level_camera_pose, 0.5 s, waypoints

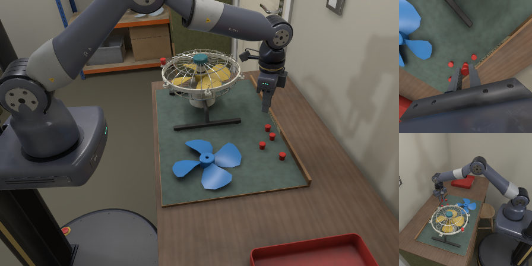R 176 518 743, 0 100 1, 37 0 93, 18. Base. Camera 1465, -3 64 77, 100 4 0
R544629436500600501537500593018 B500500500

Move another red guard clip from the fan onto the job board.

R552649421500600500538500593000
